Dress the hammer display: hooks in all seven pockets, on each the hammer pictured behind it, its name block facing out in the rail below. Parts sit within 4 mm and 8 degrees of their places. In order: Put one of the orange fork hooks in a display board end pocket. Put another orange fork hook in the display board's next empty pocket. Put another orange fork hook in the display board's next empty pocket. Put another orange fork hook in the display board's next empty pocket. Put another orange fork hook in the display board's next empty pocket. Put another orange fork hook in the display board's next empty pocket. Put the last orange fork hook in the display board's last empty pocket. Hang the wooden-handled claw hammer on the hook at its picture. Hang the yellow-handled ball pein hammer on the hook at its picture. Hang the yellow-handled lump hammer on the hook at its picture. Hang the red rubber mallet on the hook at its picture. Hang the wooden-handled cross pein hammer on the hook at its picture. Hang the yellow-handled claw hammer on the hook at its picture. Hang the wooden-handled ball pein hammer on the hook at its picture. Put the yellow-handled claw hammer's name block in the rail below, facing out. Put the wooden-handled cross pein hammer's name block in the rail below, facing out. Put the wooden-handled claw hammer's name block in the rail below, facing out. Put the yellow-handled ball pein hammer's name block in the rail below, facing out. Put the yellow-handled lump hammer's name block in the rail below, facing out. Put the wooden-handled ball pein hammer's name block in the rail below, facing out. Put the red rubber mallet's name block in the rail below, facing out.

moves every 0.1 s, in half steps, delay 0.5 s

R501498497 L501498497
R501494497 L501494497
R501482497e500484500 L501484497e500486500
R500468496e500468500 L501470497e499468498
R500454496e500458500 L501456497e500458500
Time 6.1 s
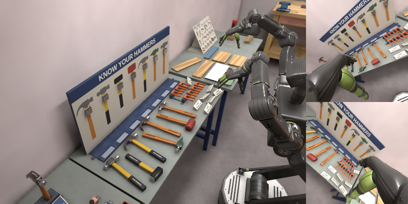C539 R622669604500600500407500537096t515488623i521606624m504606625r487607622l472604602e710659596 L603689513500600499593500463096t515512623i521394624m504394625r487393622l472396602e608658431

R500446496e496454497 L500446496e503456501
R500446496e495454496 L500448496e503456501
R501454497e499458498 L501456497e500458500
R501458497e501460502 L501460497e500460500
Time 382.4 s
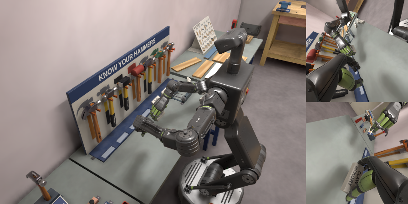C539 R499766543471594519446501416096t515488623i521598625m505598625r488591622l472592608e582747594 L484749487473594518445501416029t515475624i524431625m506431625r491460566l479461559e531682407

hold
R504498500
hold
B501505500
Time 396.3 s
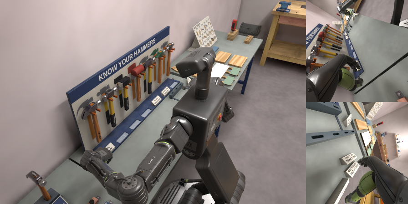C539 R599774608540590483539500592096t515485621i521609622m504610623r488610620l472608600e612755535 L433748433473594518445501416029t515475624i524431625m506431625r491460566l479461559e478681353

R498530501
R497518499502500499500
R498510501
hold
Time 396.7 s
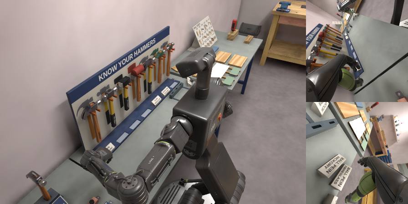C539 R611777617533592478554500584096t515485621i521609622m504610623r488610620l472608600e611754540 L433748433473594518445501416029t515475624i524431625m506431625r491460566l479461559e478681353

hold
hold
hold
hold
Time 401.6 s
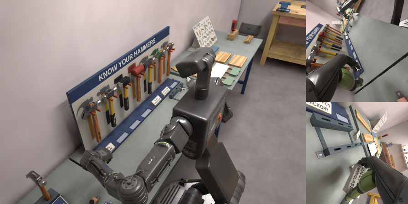C539 R574778603537593499502501600096t516488623i521598625m504598625r487597622l472590609e610757531 L433748432473594518445501416029t515475624i524431625m506431625r491460566l479461559e478681353

R387506435498438501500
R388504432498438501500
R390504431498438501500
R393502432499436503500
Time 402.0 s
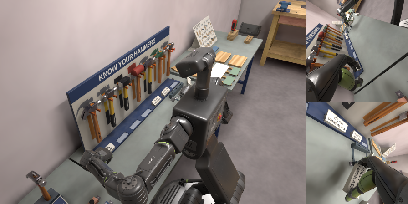C539 R548780590533593514459501591095t516488623i521598625m504598625r487597622l472590609e608758531 L433748432473594518445501416029t515475624i524431625m506431625r491460566l479461559e478681353

R395500433501438502500
R397500432500438500500
R399498431500438500500t501535505r501496501
R401496432498436501500
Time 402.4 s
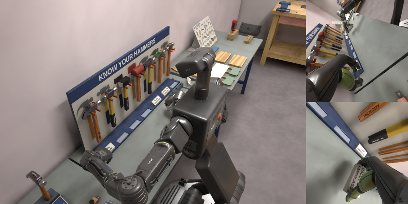C539 R524781576523593527422501563096t514488623i521598625m504598625r488598621l472590609e601760535 L433748432473594518445501416029t515475624i524431625m506431625r491460566l479461559e478681353

R403496431499438503500
R405494430501438502500
R408494431501438502500
R409492430501436502500
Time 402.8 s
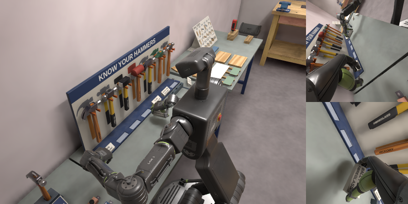C539 R501781561509593535402502521096t514488623i521598625m504598625r488598621l472590609e589761541 L433748432473594518445501416029t515475624i524431625m506431625r491460566l479461559e478681353

R412492431501438502500
R414492430501438502500
R415492432501438502500
R422496441500444504500
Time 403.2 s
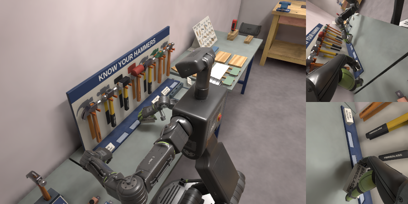C539 R479780545493593536403502475095t515488623i521599625m504598625r488598622l472590609e573759547 L432749433473594518445501416029t515475624i524431625m506431625r491460566l479461559e478681353

R432504452500452504500
R449516472499466503500
R461528493498480501500
R474532507498492501500
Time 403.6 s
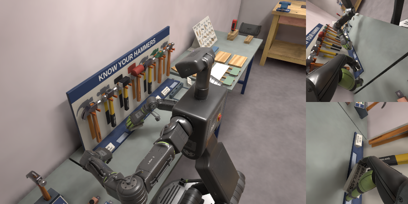C539 R460779529477593530425503434095t515488623i521599625m504598625r488598622l472589609e554754550 L432749433473594518445501416029t515475624i524431625m506431625r491460566l479461559e478681353

R487522509t499534504r500497500
R497512506
R499504503501500502500
R501502502
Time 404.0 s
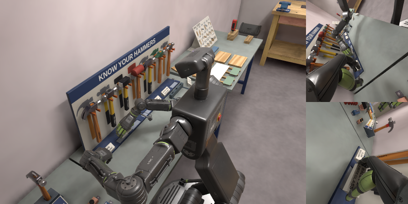C539 R446781520468592521449502414095t515488623i521599625m504598625r488598622l472589609e542749549 L432749433473594518445501416029t515475624i524431625m506431625r491460566l479461559e478681353

Rm501487500r500496501
hold
hold
hold
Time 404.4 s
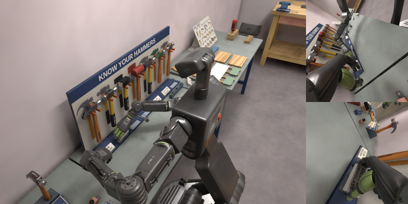C539 R443786521467592520451501413095t515489623i521599625m504598625r488598621l472589609e541749549 L432749433473594518445501416029t515475624i524431625m506431625r491460566l479461559e478681353

hold
R504496500
hold
hold
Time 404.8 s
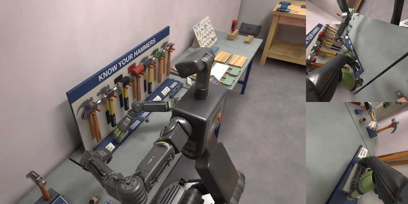C539 R442786521466592521451501413095t515489623i521599625m504598625r487598622l472589609e541749549 L432749433473594518445501416029t515475624i524431625m506431625r491460566l479461559e478681353

hold
R504506498507500510500
R504514495515502519500
R506516495512502519500
R505514497507500514500
R504510500t498533504r501497500
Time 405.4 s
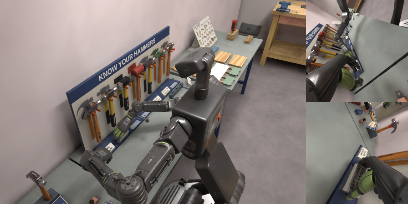C539 R443786521467592521451502413095t515489623i521599625m504598625r487598622l472589609e541749549 L432749433473594518445501416029t515475624i524431625m506431625r491460566l479461559e478681353

R504506500
R504502500499500498500
R506500499497500495500
R503502501493500486500
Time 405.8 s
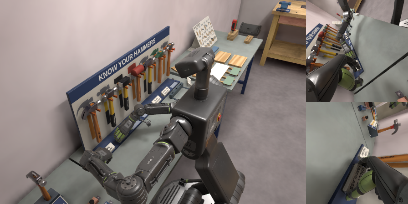C539 R443789521457586528450503414095t515489623i521599625m504598625r487598622l472589609e547753547 L432749433473594518445501416029t515475624i524431625m506431625r491460566l479461559e478681353

R499502503487500480500
hold
R504500498497498495500
hold
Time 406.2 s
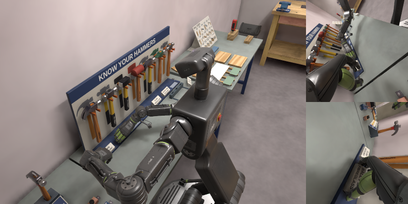C539 R443790521456585528450502414095t514489623i520599624m504598625r488598622l472589609e547753547 L432749433473594518445501416029t515475624i524431625m506431625r491460566l479461559e478681353

Rt501533504r501496501
Rt501525504i500485501m500490500r501497501
Rt500508502i500495501m500497500r500499500
R504498500t500499499i500501500m500501500r500501500l500501500
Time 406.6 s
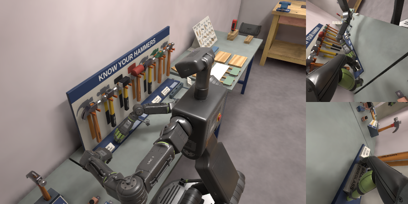C539 R443791521464591523450502414095t513489623i520598624m504598625r488598621l472589609e543751548 L432749433473594518445501416029t515475624i524431625m506431625r491460566l479461559e478681353

Rt500496498i500503500m500503500r500504500l500503499
Rt500494497i500504500m500505500l500505498
Rt500490494i501515494m501514496r500514496l500516492
R504492498t501495497i501512496m501511497r500512496l500518490
R507478496t501500500i501507497m501507497e500502496
